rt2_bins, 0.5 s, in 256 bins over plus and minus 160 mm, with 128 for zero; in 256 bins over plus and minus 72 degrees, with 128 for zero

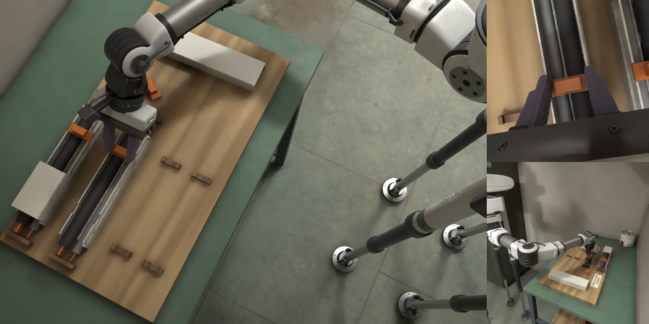R 690 452 69, -11 53 -84, 98 20 0, 39. Base. Camera 314 538 961, 18 -23 -96, -79 -62 0

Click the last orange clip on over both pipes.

0 136 105 153 128 128 118 149 128 128 128
